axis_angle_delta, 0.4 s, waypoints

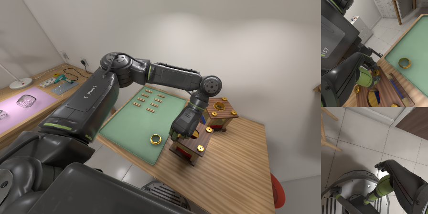R -63 -312 445, 37 52 -77, -37 -67 -64, 96, tips 15 -12 123, 21 106 124, 4 106 125, -13 107 122, -28 104 102. L 324 25 1016, -1 -1 -100, 91 -41 -1, 17, tips 16 -31 124, 24 -63 125, 7 -63 125, -10 -43 56, -22 -41 51. Base. Head 19 48. Camera 95 23 1424, 63 22 -74, 32 -95 0

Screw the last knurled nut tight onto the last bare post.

right position: 0.0 0.1 0.0; rotation: -0.78 -0.53 -0.33 0.1; index: 0.0 0.0 0.0; ring: 0.0 0.0 0.0
left position: 0.0 0.0 0.0; rotation: 0.02 -0.03 -1.00 15.5; gripper: 2.4; thumb: 0.0 0.4 0.0; index: 0.0 -0.5 0.0; middle: 0.0 -0.4 0.0; ring: 0.0 0.0 0.0; little: 0.0 0.0 0.0
base: 0.0 -0.1 0.0
